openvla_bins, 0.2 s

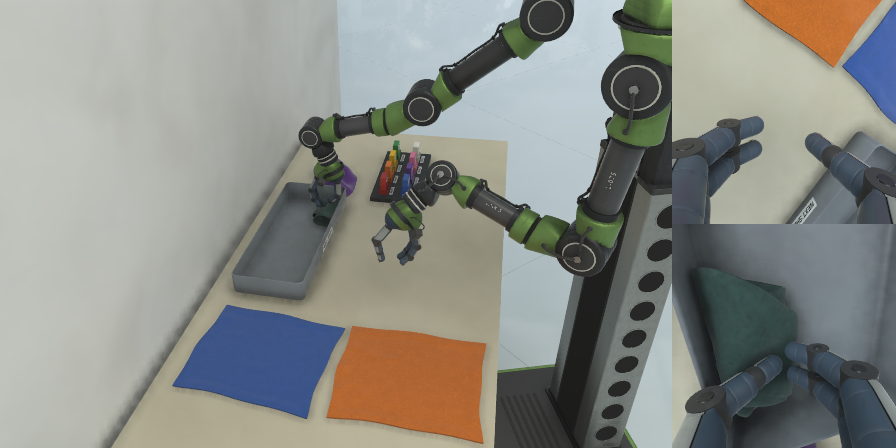R -42 -71 1972, -20 78 59, -95 -30 7, 3, tips 0 -10 145, 12 10 147, -12 10 147. L 139 80 1558, -20 85 50, -95 -4 -31, 36, tips 0 27 145, 12 -26 146, -12 -26 146. Base. Camera 1080, -4 -83 -55

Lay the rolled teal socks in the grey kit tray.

126 119 120 124 135 133 8 128 128 128 128 128 128 128 128 128 128 128 128 128 128 128 72 128 128 128 128 128 128 128 128 128 128 128 128
